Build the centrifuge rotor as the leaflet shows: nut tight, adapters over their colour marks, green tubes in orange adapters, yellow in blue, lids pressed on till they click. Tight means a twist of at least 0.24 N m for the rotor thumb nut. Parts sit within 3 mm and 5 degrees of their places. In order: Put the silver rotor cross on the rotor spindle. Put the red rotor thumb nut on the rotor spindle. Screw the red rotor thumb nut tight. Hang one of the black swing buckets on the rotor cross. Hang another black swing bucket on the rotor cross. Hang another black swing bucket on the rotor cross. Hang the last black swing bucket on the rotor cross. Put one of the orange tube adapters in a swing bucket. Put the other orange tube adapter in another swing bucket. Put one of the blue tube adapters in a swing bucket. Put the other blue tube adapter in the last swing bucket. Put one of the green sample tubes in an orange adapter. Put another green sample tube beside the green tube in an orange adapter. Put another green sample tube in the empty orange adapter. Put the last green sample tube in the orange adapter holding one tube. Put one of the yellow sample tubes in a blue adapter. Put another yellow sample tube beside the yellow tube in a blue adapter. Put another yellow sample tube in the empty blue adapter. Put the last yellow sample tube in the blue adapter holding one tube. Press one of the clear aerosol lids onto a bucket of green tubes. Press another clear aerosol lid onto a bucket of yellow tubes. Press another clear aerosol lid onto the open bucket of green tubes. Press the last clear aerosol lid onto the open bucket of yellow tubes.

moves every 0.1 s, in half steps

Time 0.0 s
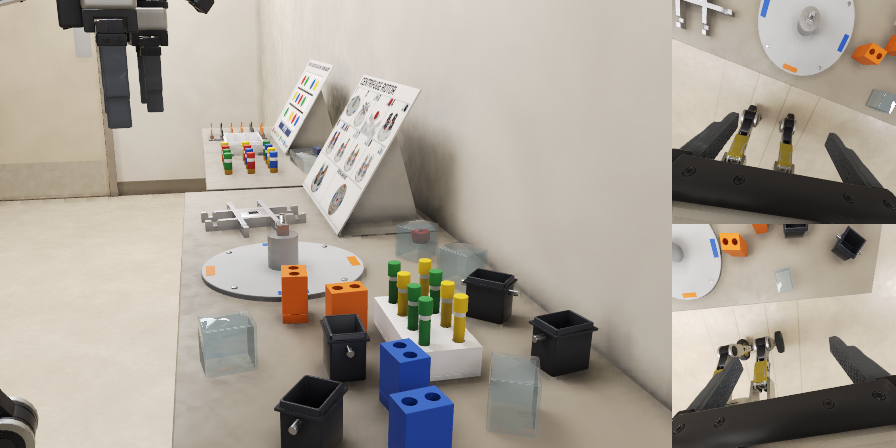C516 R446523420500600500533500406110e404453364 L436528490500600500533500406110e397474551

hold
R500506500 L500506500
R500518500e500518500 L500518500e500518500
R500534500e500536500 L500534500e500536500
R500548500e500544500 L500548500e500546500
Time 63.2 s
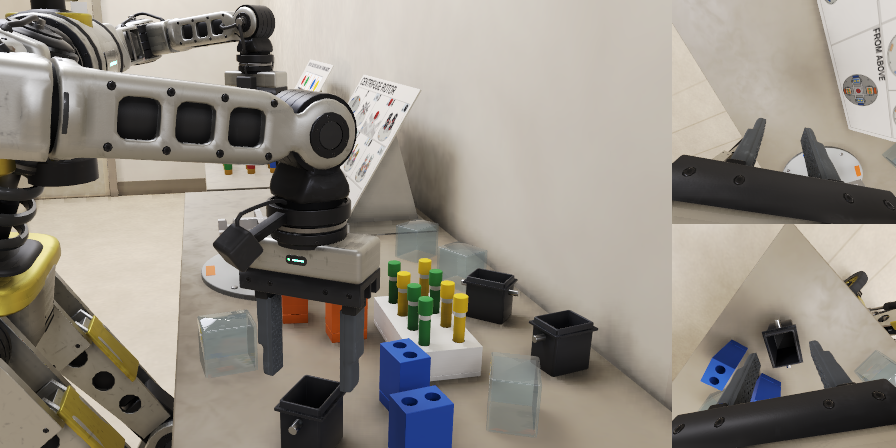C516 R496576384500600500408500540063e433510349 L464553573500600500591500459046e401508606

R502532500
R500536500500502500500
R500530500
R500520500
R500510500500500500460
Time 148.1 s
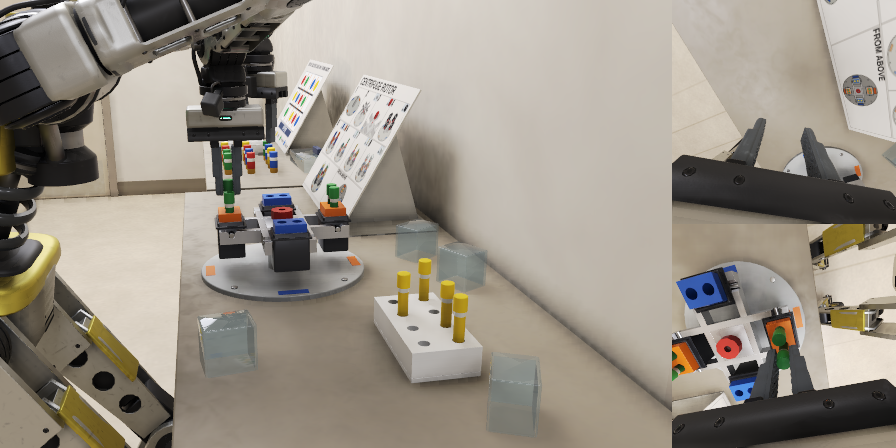C516 R460563500500600500402500481015e489484438 L464553573500600500591500459046e400507606

R500526500
R500516500
hold
hold
R500500500
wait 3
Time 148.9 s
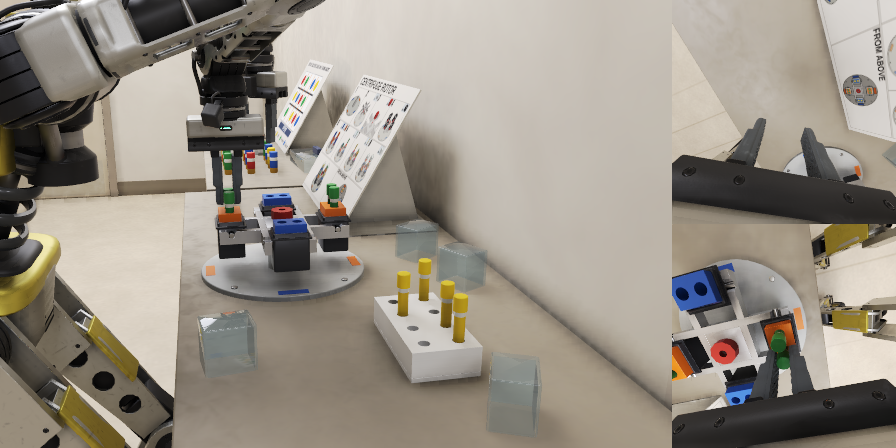C516 R460565500500600500402500481015e490486439 L464553573500600500591500459046e400507606

R500500500500500500515
hold
hold
hold
R500498500
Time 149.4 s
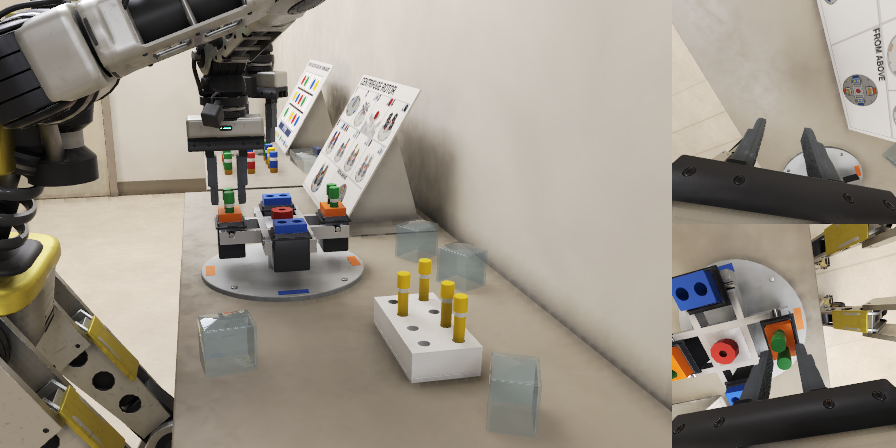C516 R460565500500600500402500481030e490486439 L464553573500600500591500459046e400507606

R500482500
R500460500
R507454495
R517464488500496500500
R541482470500490500500
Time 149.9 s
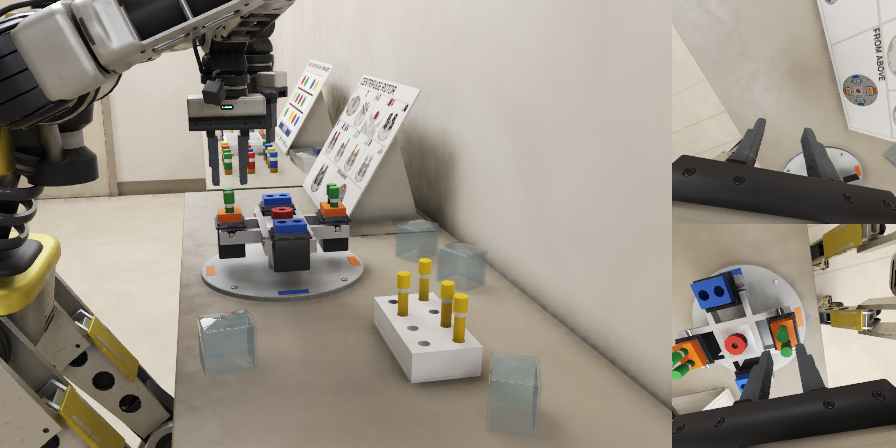C516 R462557499500600500402500480030e489482435 L464553573500600500591500459046e400507606

R567496452500484500500
R586506438500476500500
R597510428500470500500
R601512425498464500500
R601516425498462500500e495526417
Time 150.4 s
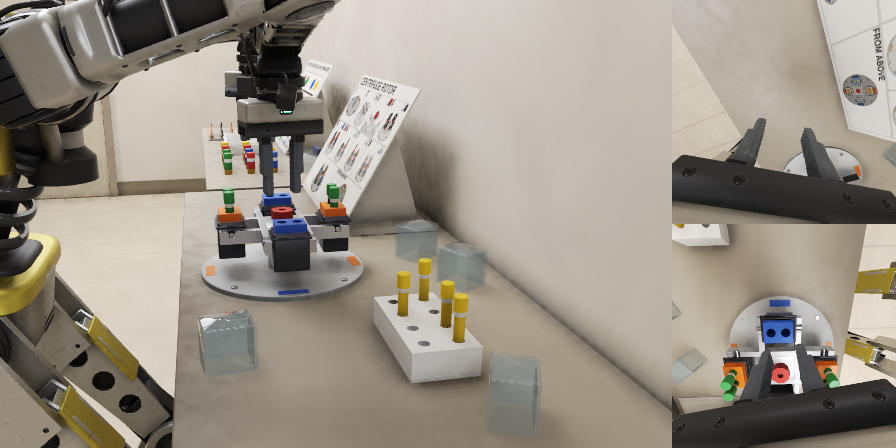C516 R485558482500600500410500457030e492489412 L464553573500600500591500459046e400507606

R601516427500460500500
R601514427500460500500
R601514425500460498500
R599516425498462498500
R597518428498466498500
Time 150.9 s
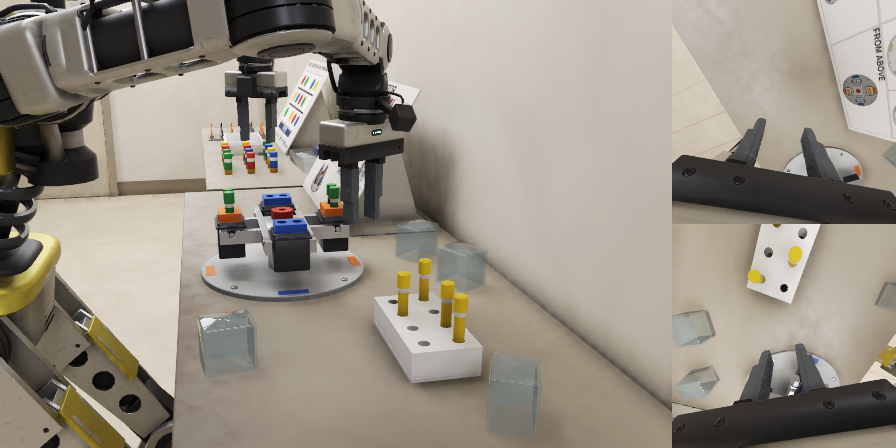C516 R512562462500600500431500428030e489496394 L464553573500600500591500459046e400507606

R592520434500472500500
R573520448500480500500
R547522464498488498500
R524516484498494498500
R509506495e500496502
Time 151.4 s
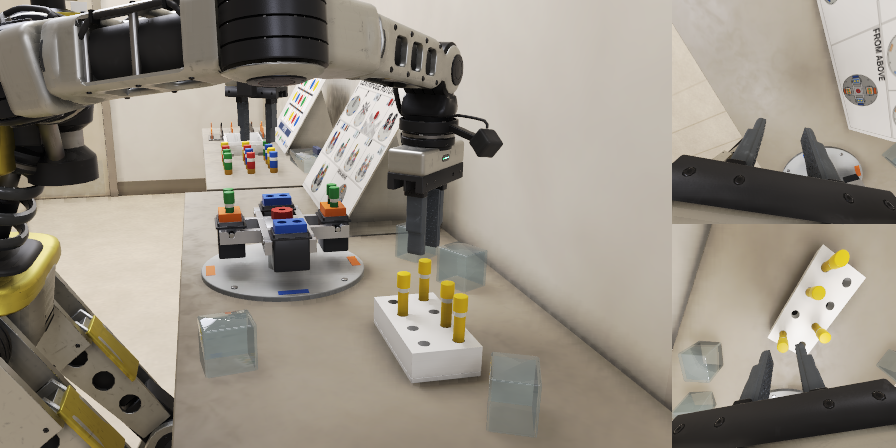C516 R529568450500600500443500418030e489501391 L464553573500600500591500459046e400507606

hold
hold
R500518502
R500536502
R500540502
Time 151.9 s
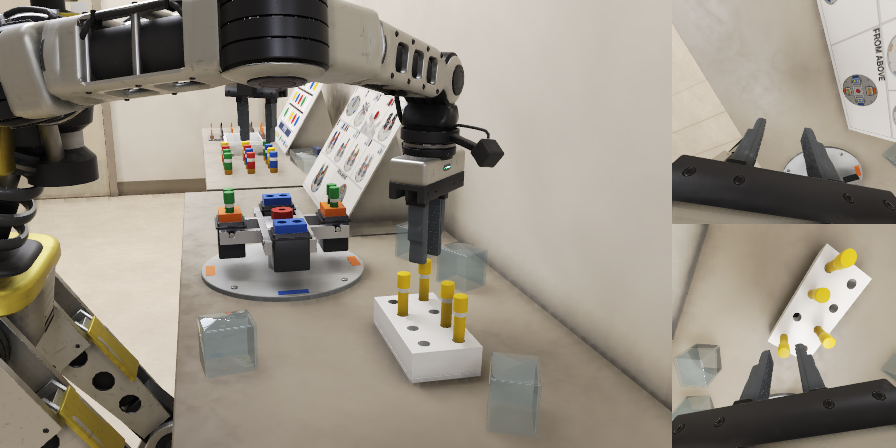C516 R529571450500600500443500417030e489502392 L464553573500600500591500459046e400507606

R500532502
R500522500
R500512500502498500470
hold
R500502500500500500500
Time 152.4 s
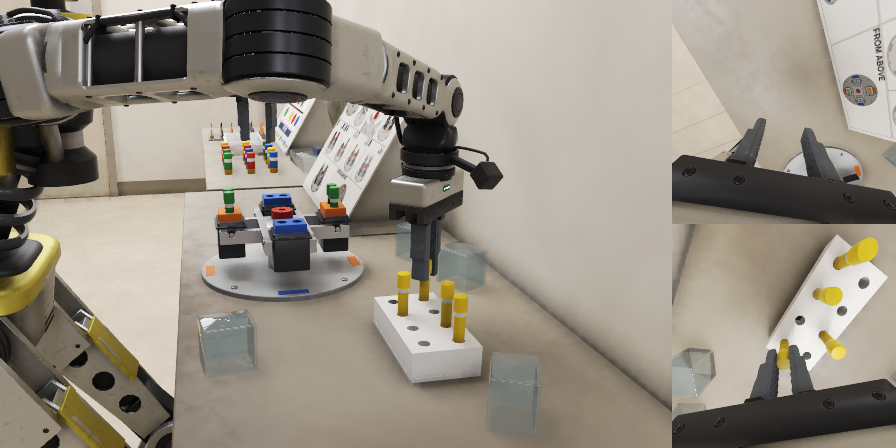C516 R529577450500600500444500417015e490505392 L464553573500600500591500459046e400507606

hold
R500496500
R500476498
R500452500
R496436504500496500500
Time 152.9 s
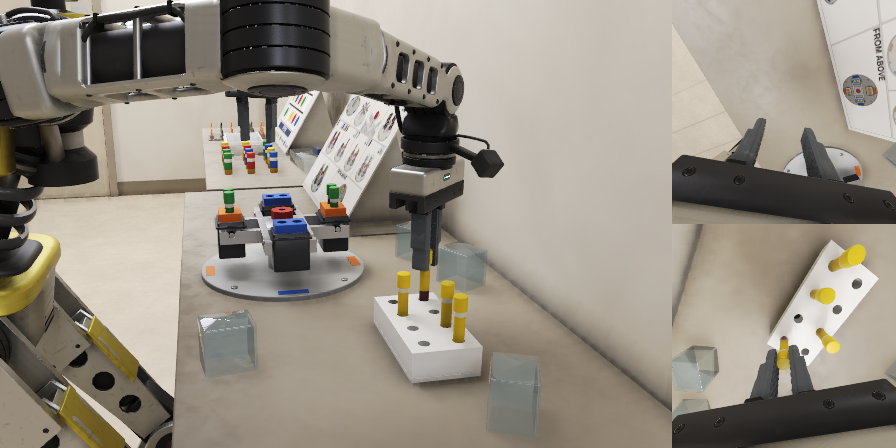C516 R529571450500600500444500417014e489503391 L464553573500600500591500459046e400507606

R487430511500490500500
R463434527500478500500
R442440545500466500500e497464510
R422454561500456500500
R411466570500448500500
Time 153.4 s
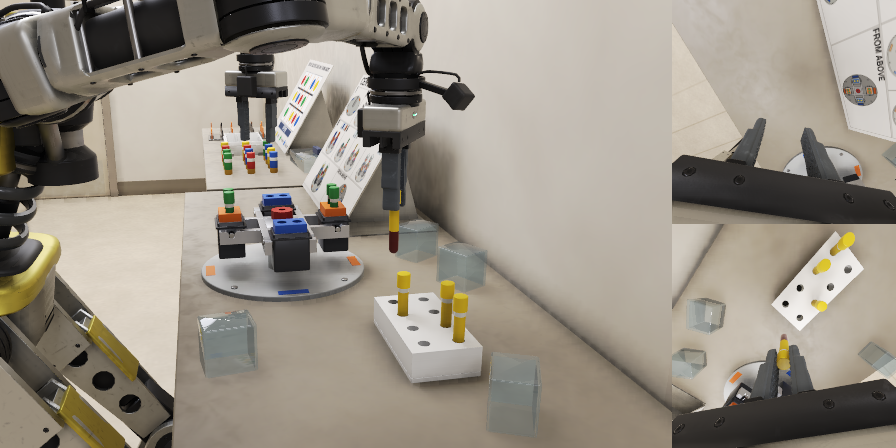C516 R517555459501600500466501406014e488494393 L464553573500600500591500459046e401507606

R405474572500444502500
R405478572500446502500
R407482570500452502500
R416488565500460500500e509478555
R437498549500474500500
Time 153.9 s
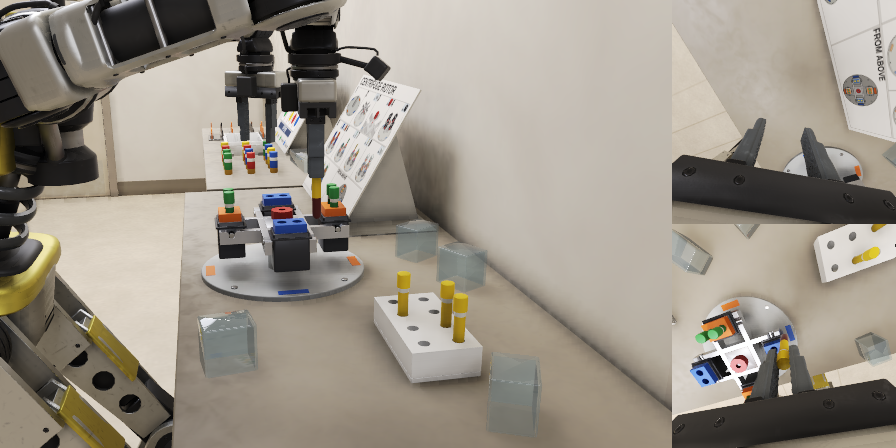C516 R494550476500600500509500400014e491489406 L464553573500600500591500459046e400507606

R461508531502486502500
R483508514502494502500
hold
hold
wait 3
R500500498
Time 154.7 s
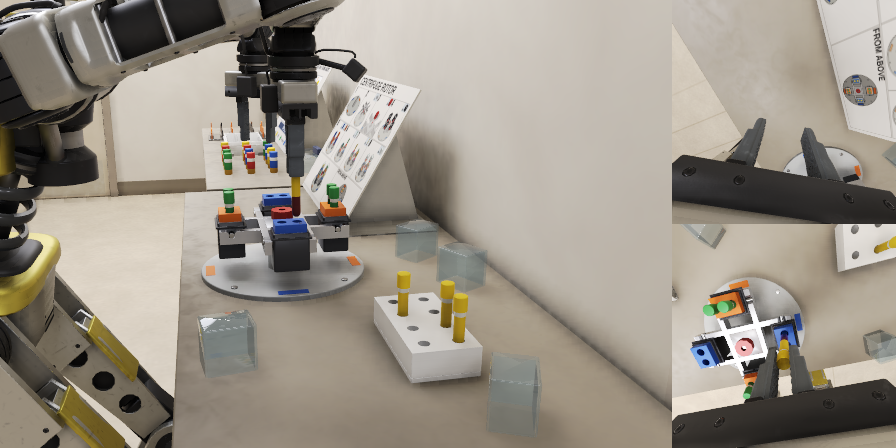C516 R487551482500600500519500402014e492489410 L464553573500600500591500459046e400507606

hold
hold
hold
R502506500
R504514500
R502520500
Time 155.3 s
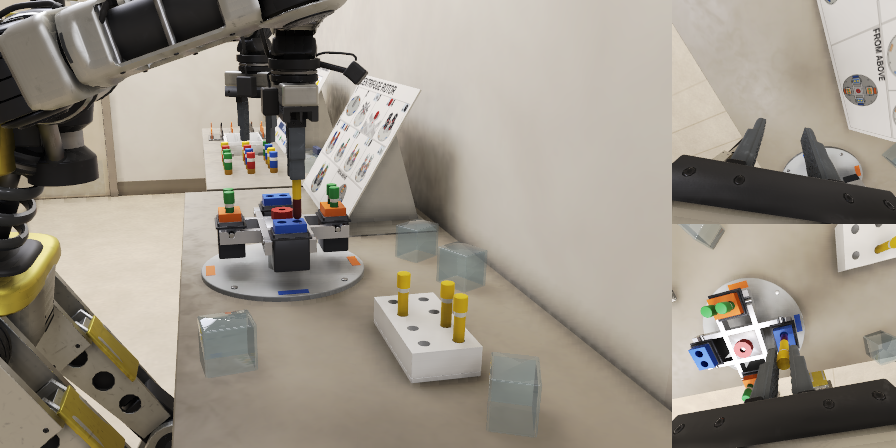C516 R487552482500600500519500402014e492490410 L464553573500600500591500459046e400507606

R500526500
R500536500
R500544500
R500544500
R500538500
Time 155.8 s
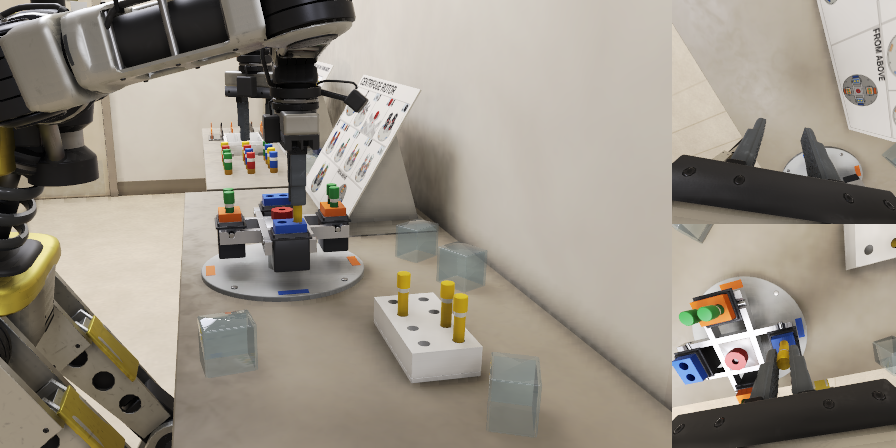C516 R487562482500600500519500402014e494495411 L464553573500600500591500459046e400507606

R500526500
R500514500
R500506500
hold
hold
R500500500
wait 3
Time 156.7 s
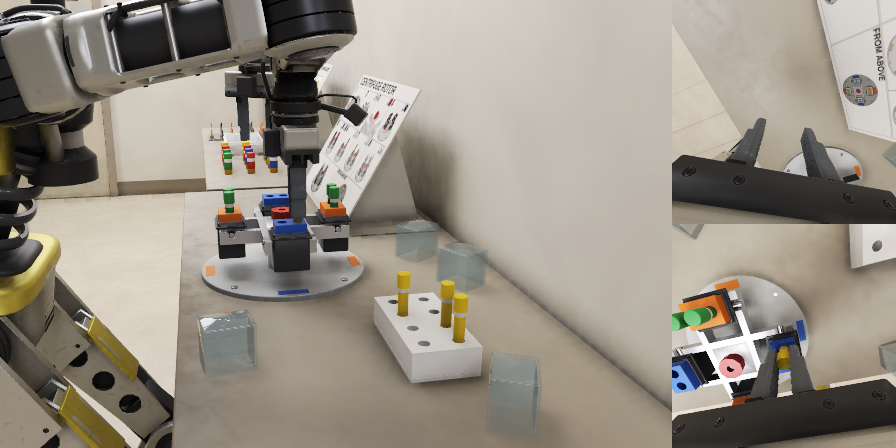C516 R487565482500600500519500402014e494497411 L464553573500600500591500459046e400507606

R500500500500500500515
hold
hold
hold
R500492500
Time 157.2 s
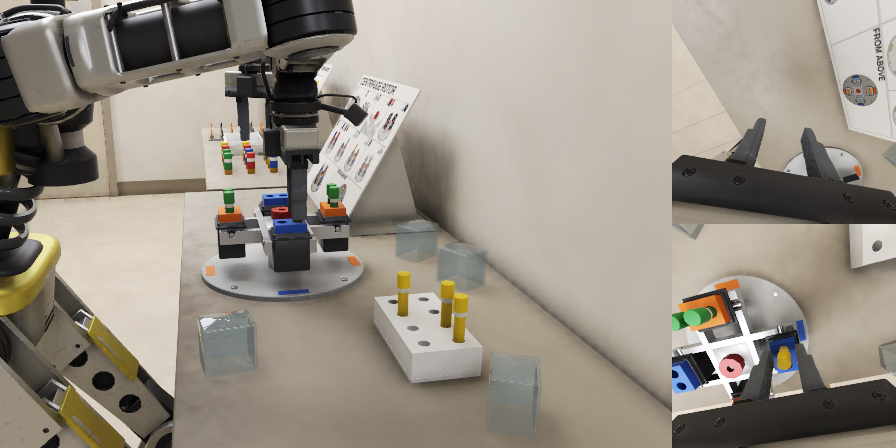C516 R487565482500600500519500402029e494497411 L464553573500600500591500459046e400507606

R500468500
R502452496
R509452489
R520466474
R539484449
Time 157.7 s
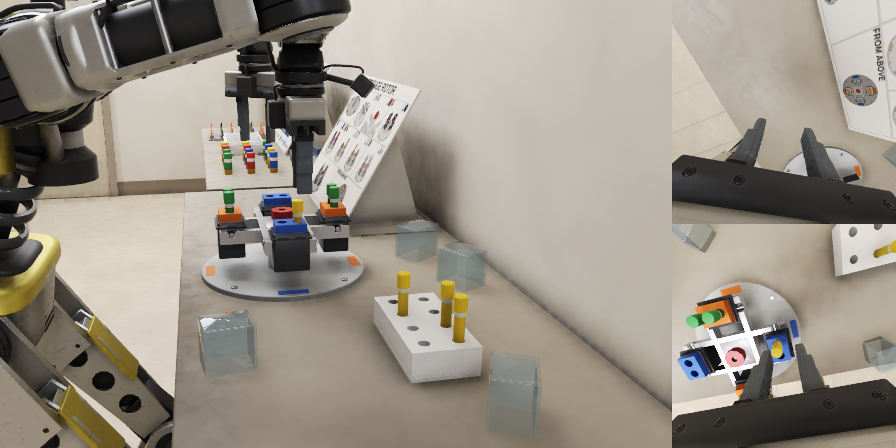C516 R490555479500600500519500402029e492493407 L464553573500600500591500459046e400507606

R557500425
R568516412
R573524406e473520425
R575528404e470520431
R573530406e471520441
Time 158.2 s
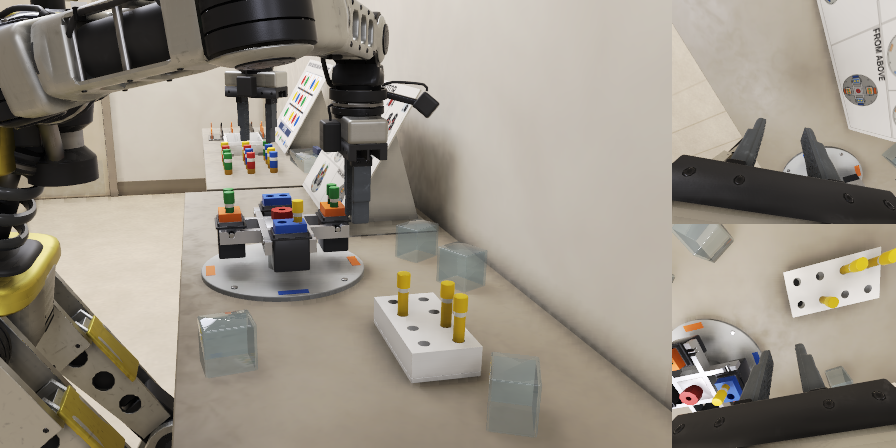C516 R510560453500600501519501402029e486498387 L464553573500600500591500459046e400507606

R568534410
R559532423
R541530445
R525522468
R511512487
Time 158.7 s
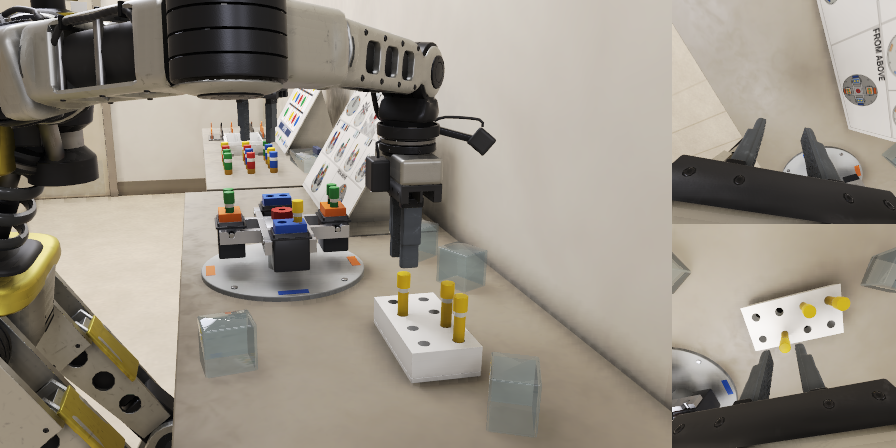C516 R521568438500600500519501402029e481503379 L464553573500600500591500459046e400507606

hold
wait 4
R498500502
hold
hold
hold
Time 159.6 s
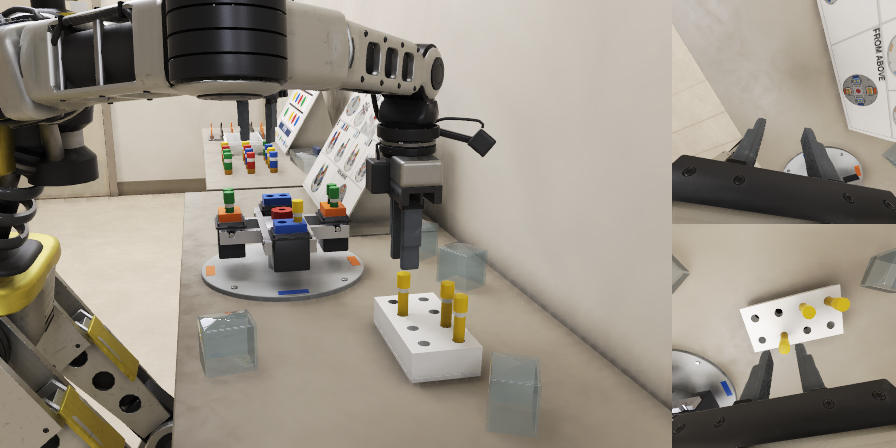C516 R521568438500600500519500402029e481503379 L464553573500600500591500459046e400507606

R500518500
R500534500
R500540500
R500534500
R500522500
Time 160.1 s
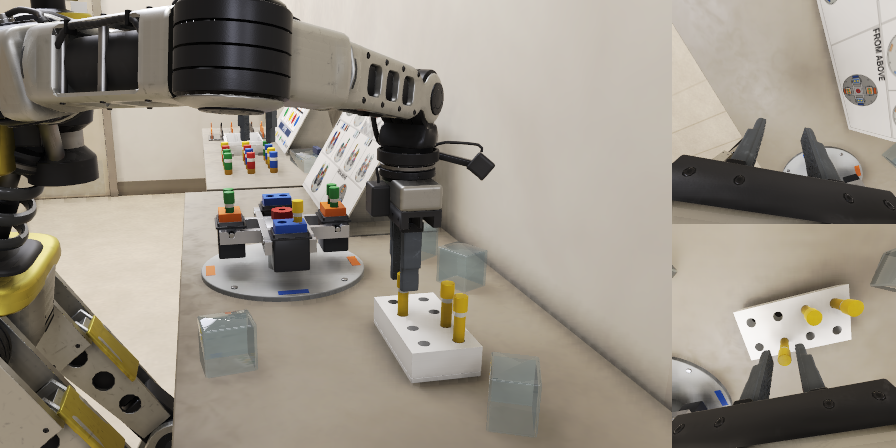C516 R521575438500600500519500402029e482506379 L464553573500600500591500459046e400507606

R500510500500500500471
R500504500
hold
hold
R500498500
R500476500
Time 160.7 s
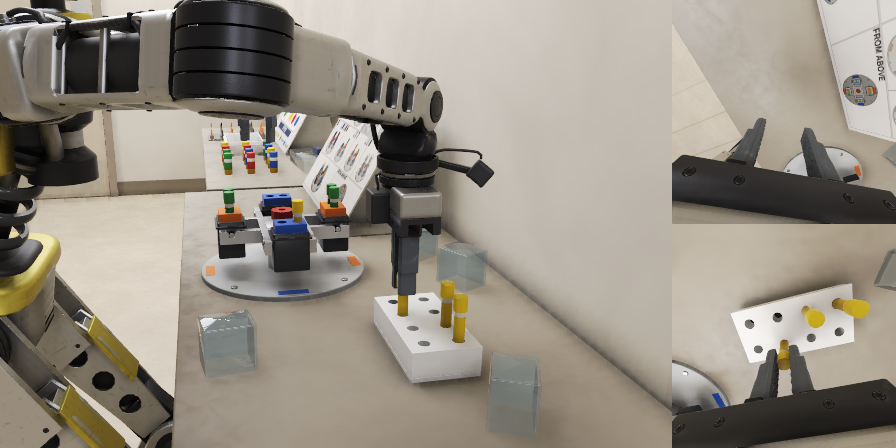C516 R521576438500600500519500402015e482507379 L464553573500600500591500459046e400507606

R500452500
R496440504
R487438513
R469438535e503466512
R451440556
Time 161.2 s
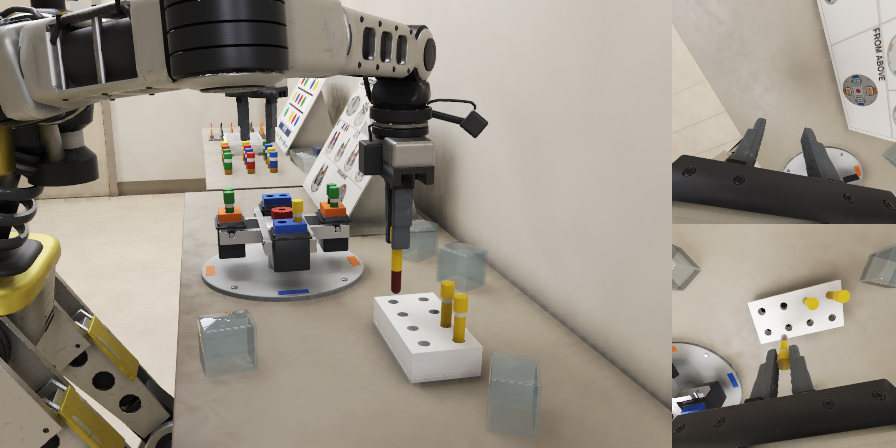C516 R518561442500600501519501402015e481500379 L464553573500600500591500459046e400507606

R435444570
R429448578
R426452582
R424454583e521460560
R422456583e518456568
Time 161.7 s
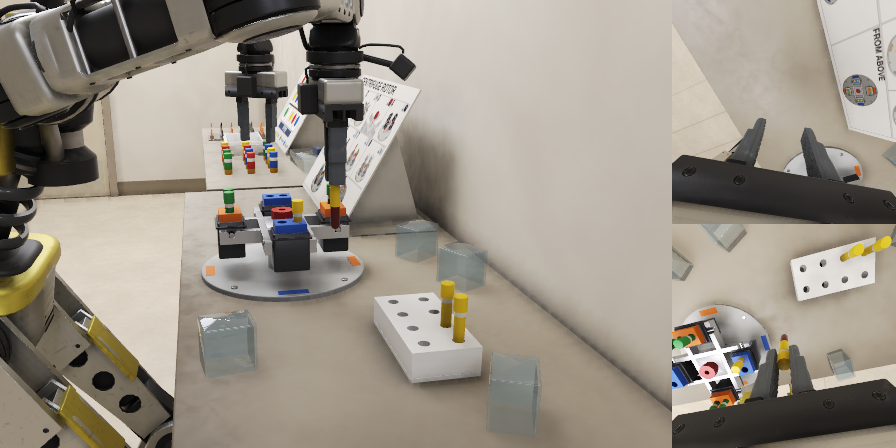C516 R499547462500600500519500402015e486491391 L464553573500600500591500459046e401507606

R424460581e516460572
R433472574e512468569
R444488561
R464512539
R482532520
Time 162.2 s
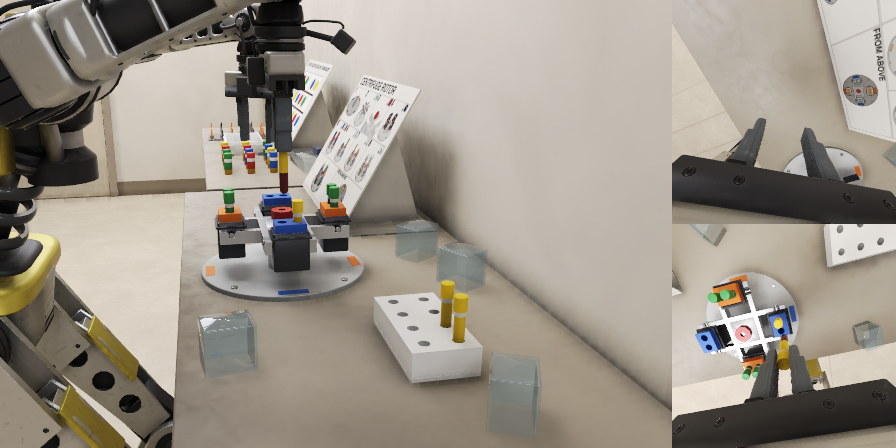C516 R483542480500600500519500402015e489484408 L464553573500600500591500459046e401507606

R495544508
R500544502
R500526500
R500508498
L500500500
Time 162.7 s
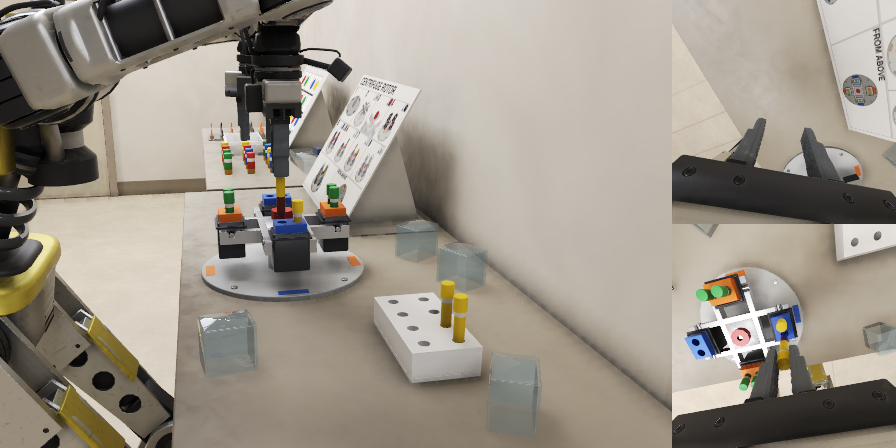C516 R482550481500600500519500402015e491488410 L464553573500600500591500459046e400507606

hold
R500500500
hold
R500504500
R502508500
R502516500
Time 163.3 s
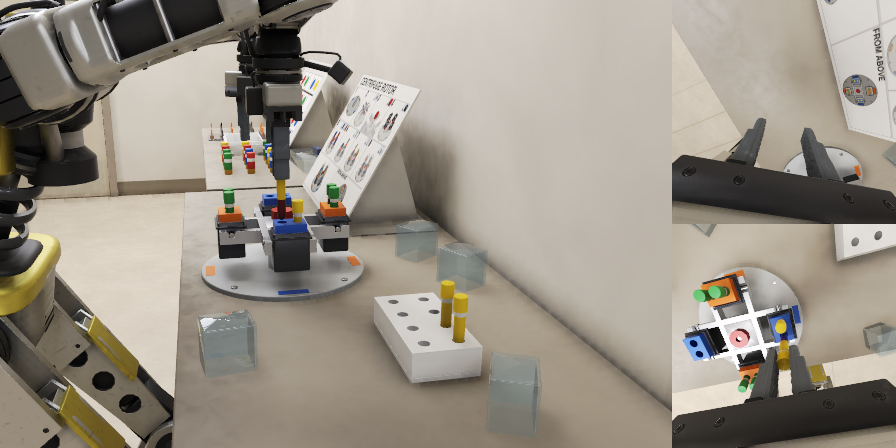C516 R482552481500600500519500402015e491488410 L464553573500600500591500459046e401507606

R500522500
R500532500
R500540500
R500544500
R500540502e505514509
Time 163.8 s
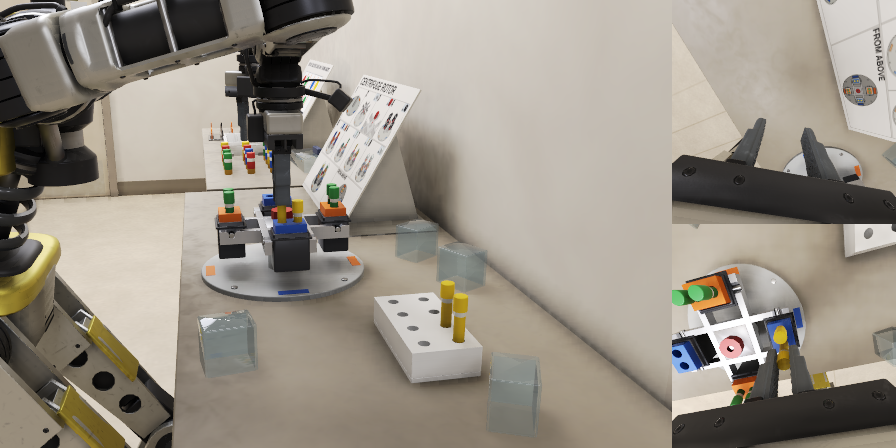C516 R482562481500600500519500402015e493493411 L464553573500600500591500459046e401507606

R500532500
R500520500
R500510500
hold
hold
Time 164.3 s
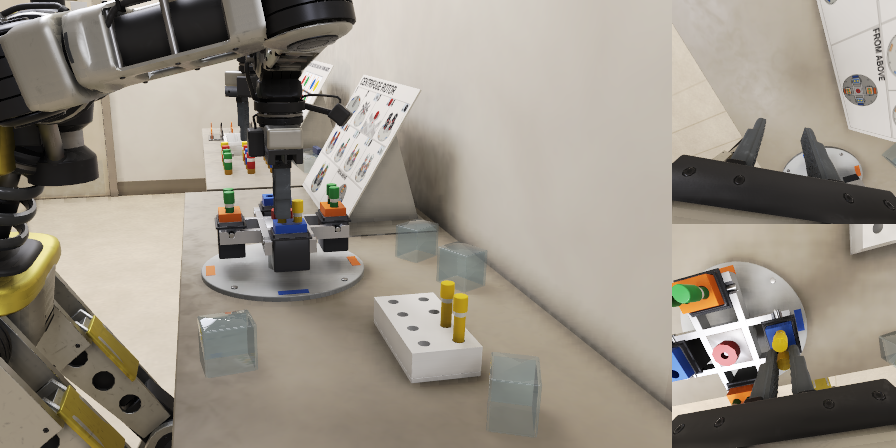C516 R482565481500600500519500402015e494494411 L464553573500600500591500459046e401507606

hold
R500500500500500500514
hold
hold
hold
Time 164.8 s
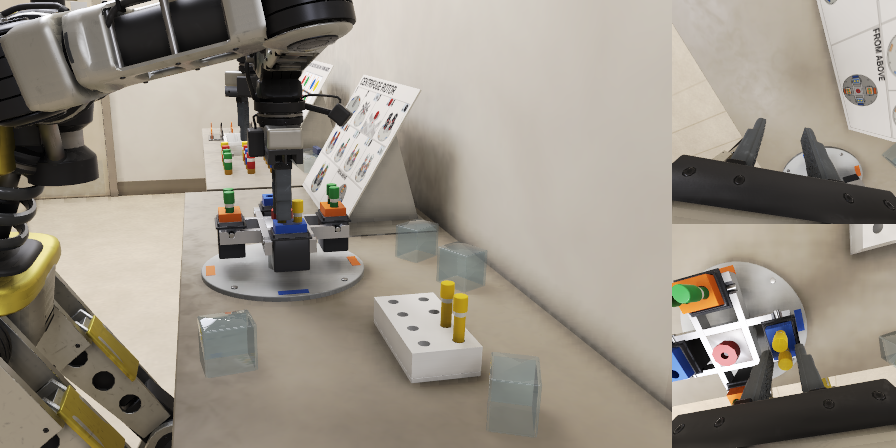C516 R482565481500600500519500402029e494494411 L464553573500600500591500459046e401507606

R500496500
R500476500
R502456498
R509456491500502500500
R520470482500506500500
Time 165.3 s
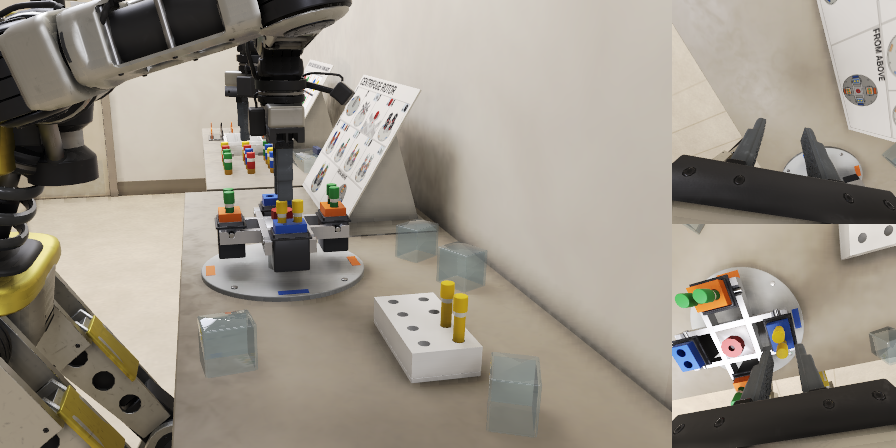C516 R483558480500600500519500402029e493491409 L464553573500600500591500459046e401507606

R542488458500516500500
R564500436500524500500
R579510421498532500500e479510426
R586514415498540500500e474512427
R588516412500544500500e474518435
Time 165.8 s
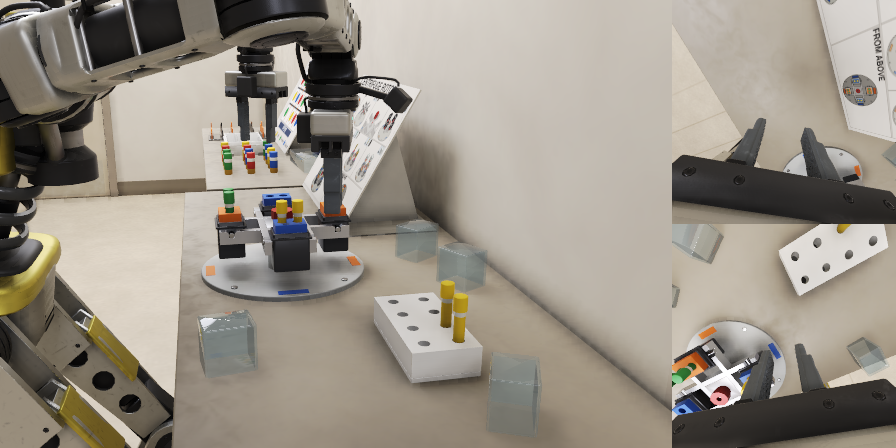C516 R503558461500600500489500401029e488493393 L464553573500600500591500459046e400507606

R589518410500546500500e475520444
R588518412498546498500e478520454
R586518413498544498500e483518466
R584520415500540500500e488516477
R579522421500532500500e493514485
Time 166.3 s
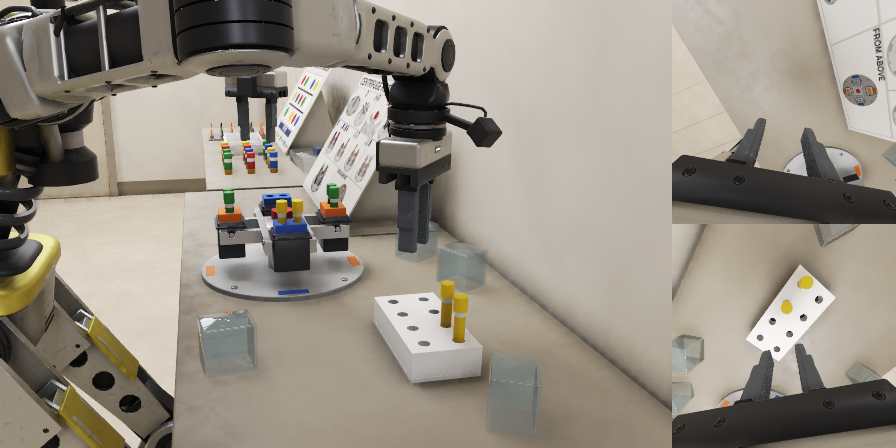C516 R526564437499600500451500413029e482499381 L464553573500600500591500459046e400507606

R560524441498522500500
R537524463498512498500
R517514486500506498500
R504506496
hold
hold
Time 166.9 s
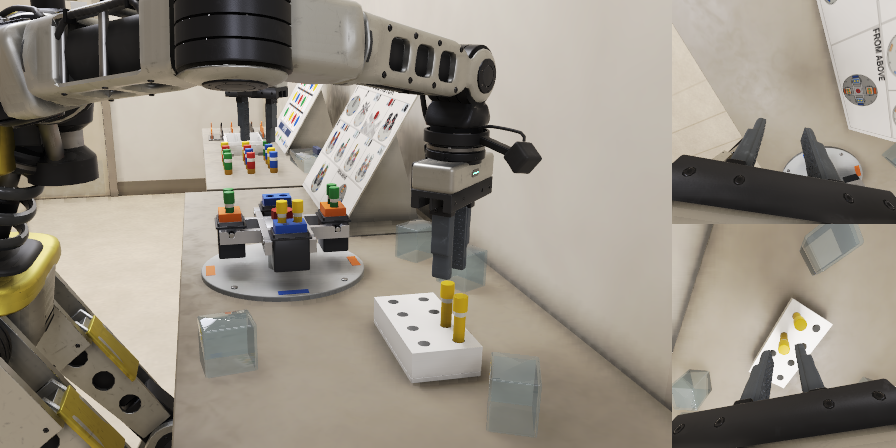C516 R533568430500600500443500417029e482501380 L464553573500600500591500459046e401507606

R500516502
R498534502
R498540502500498500500
R500534500
R502522500
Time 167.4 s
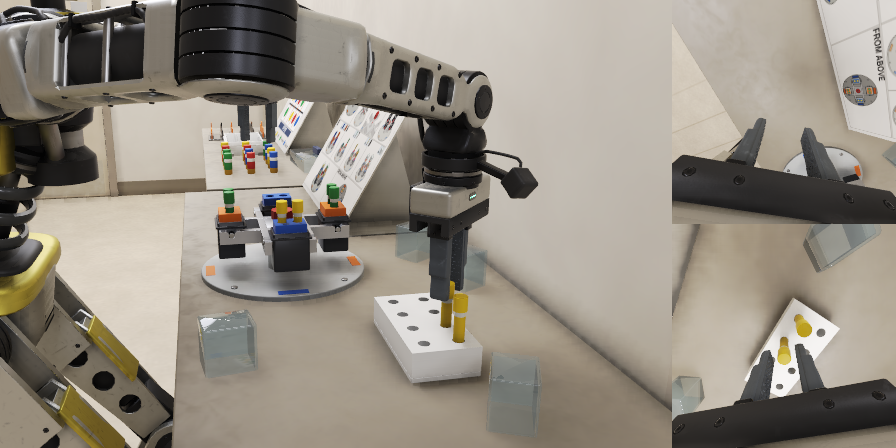C516 R533574430500600500444500417029e483504381 L464553573500600500591500459046e401507606

R500512500500500500471
hold
hold
hold
R500496500
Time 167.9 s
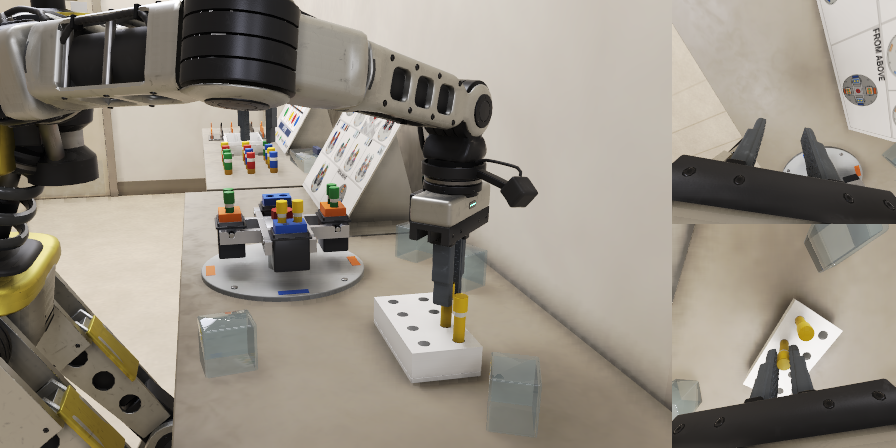C516 R533577430500600500444500417014e483505381 L464553573500600500591500459046e401507606

R500474500
R500450500
R498432504500498500500
R493424511500494500500
R481424530500490500500
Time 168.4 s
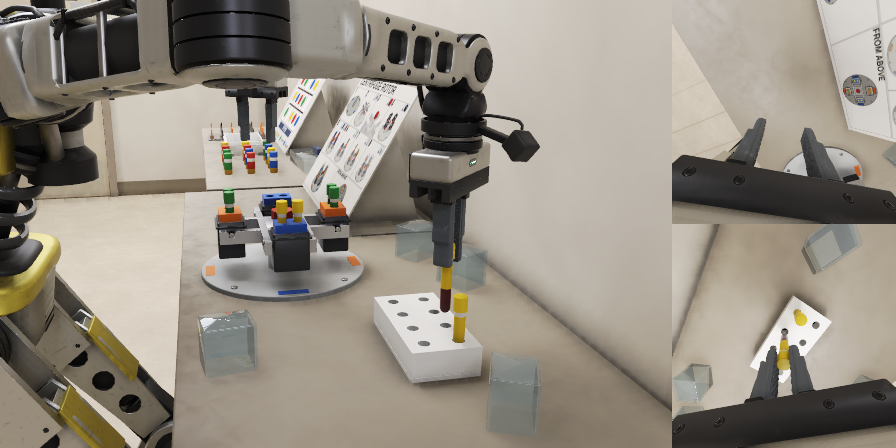C516 R533563431500600500446500416014e482500380 L464553573500600500591500459046e401507606

R469432551498486500500e504464518
R455452576498482502500e511464531
R445468595500478502500
R440482605500476500500
R438490607502474500500
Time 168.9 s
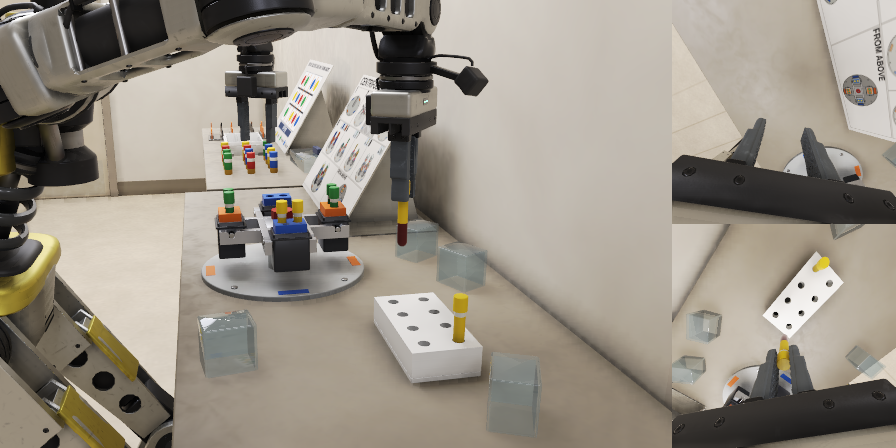C516 R520551452501600499462499408014e486492389 L464553573500600500591500459046e401507606

R436496607502470500500
R438496607500470500500e525486577
R438494607500470500500e520482584
R438494607502470502500e516484590
R438494607502470502500
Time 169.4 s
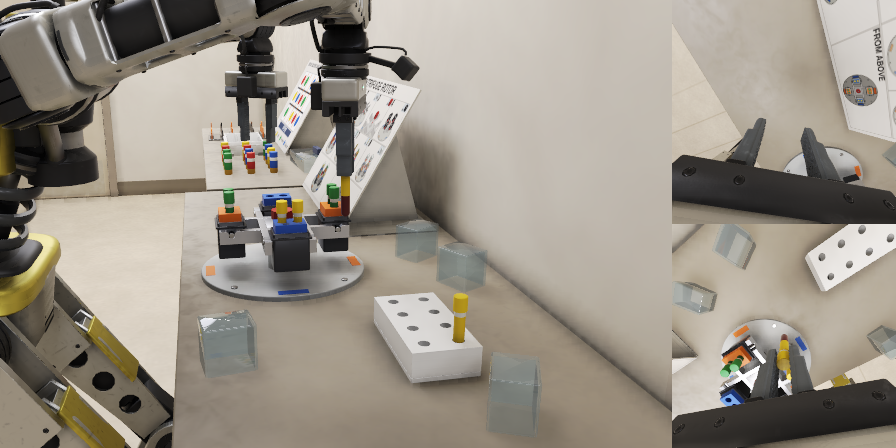C516 R503549482500600499489499401014e492488411 L464553573500600500591500459046e401507606

R438494607500472500500
R438496607500474500500
R438496605502476500500
R441498601502480500500
R445502593502482500500
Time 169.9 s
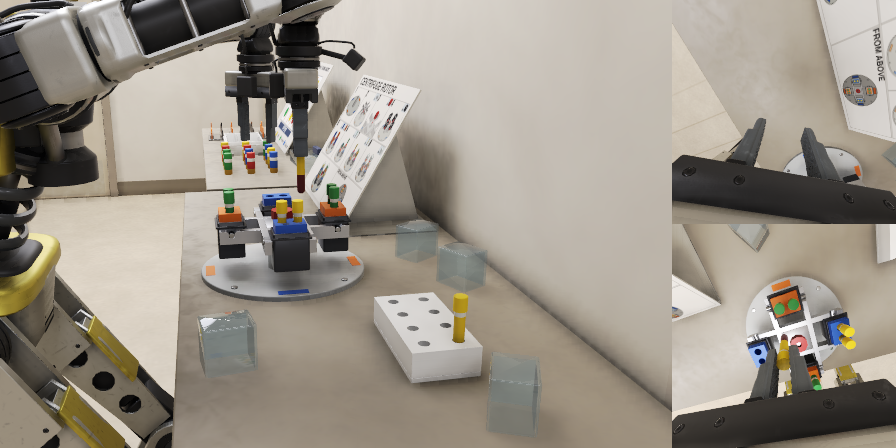C516 R486548510500600499513499401014e491488439 L464553573500600500591500459046e401507606

R457508570502488500500e479500572
R474514544502494500500
R488510519
R497504506500498500500
hold
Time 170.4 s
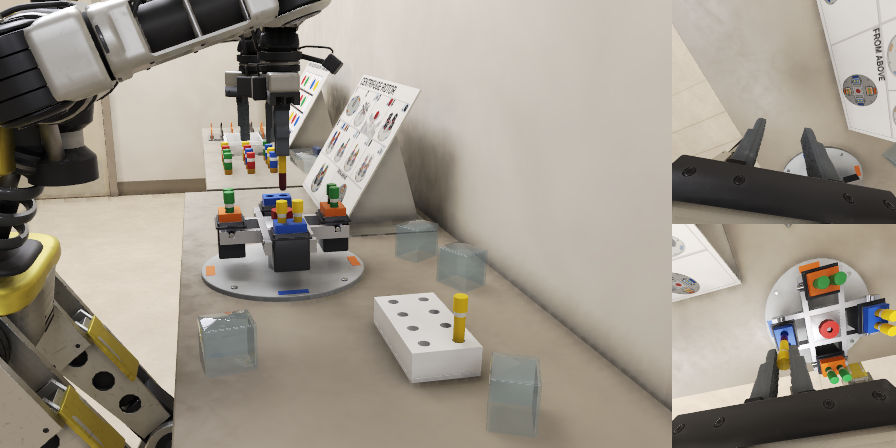C516 R479550521500600500519500402014e488489450 L464553573500600500591500459046e401507606

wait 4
R500500498
hold
hold
hold
R500506500
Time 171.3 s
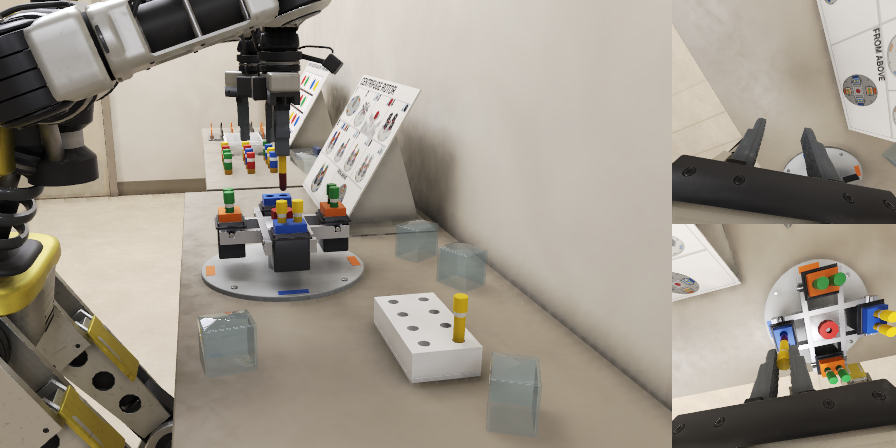C516 R480550521500600500519500402014e488489450 L464553573500600500591500459046e401507606

R500512500
R500520500
R500528500
R500538500
R500544500
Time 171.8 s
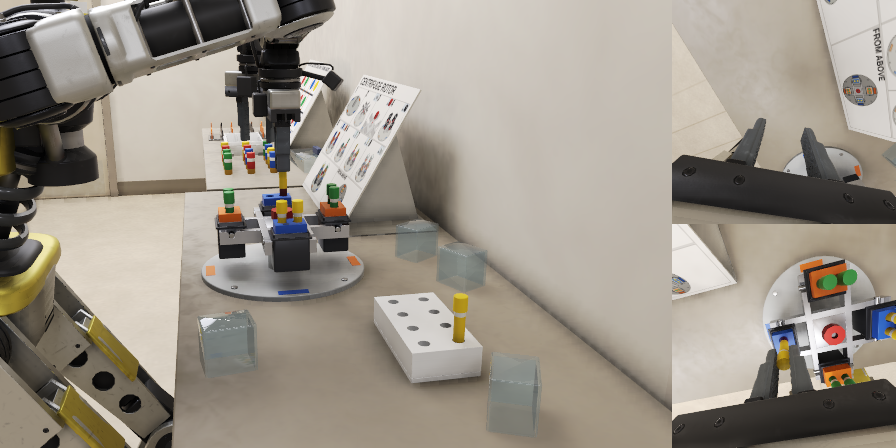C516 R480558521500600500519500402014e489492450 L464553573500600500591500459046e401507606

R500544500
R500538500
R500526500
R500516500
R500506500
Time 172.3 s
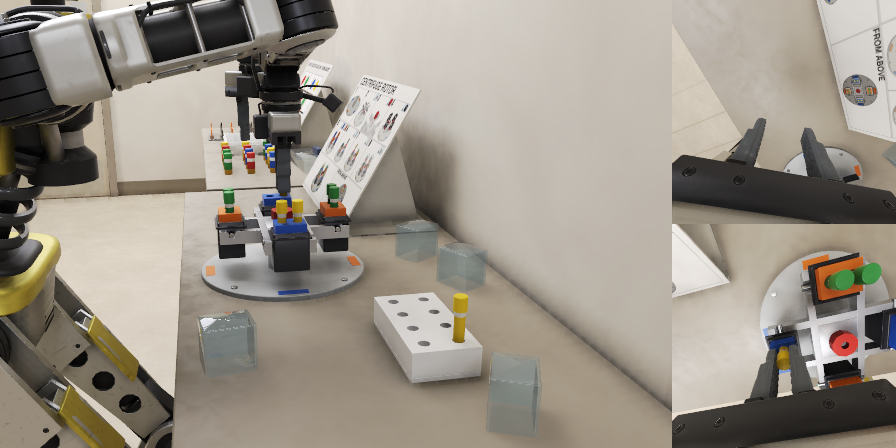C516 R480565521500600500519500402014e489496451 L464553573500600500591500459046e401507606

hold
hold
R500502500500500500515
hold
hold
hold
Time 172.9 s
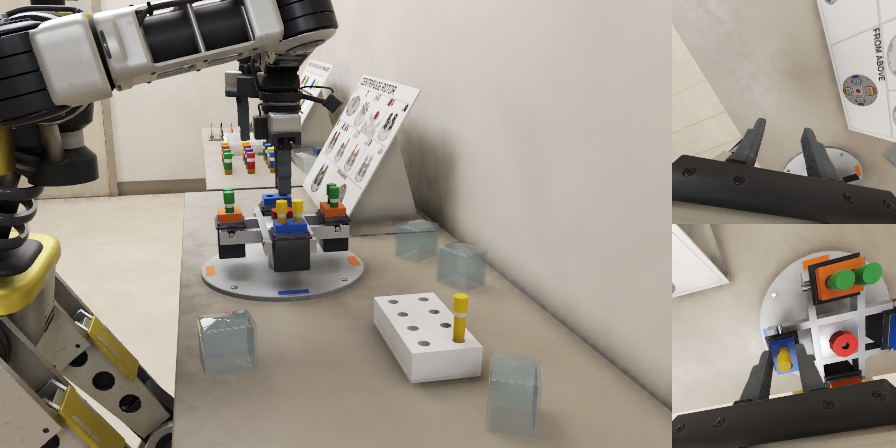C516 R480566521500600500519500402029e489496451 L464553573500600500591500459046e401507606

R500486500
R500460500
R503450494
R509460485
R522476462
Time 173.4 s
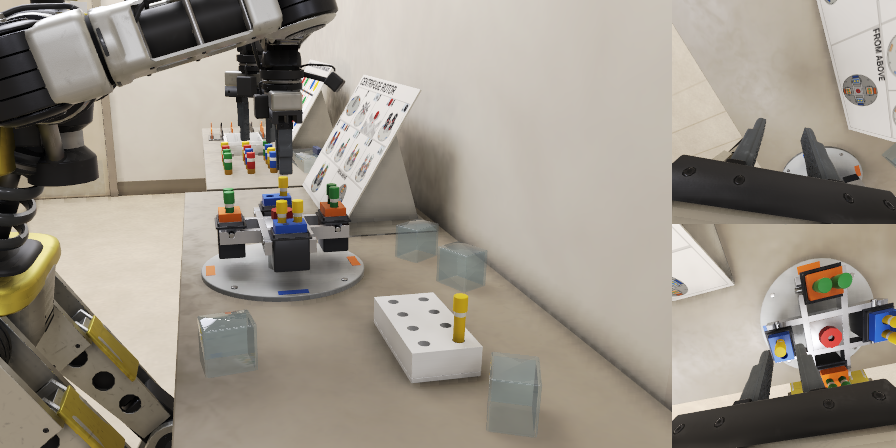C516 R480557519500600500519500402029e489492449 L464553573500600500591500459046e401507606

R538490431
R551500408
R558506395e518500393
R560510389e510502390
R562512389e502508392
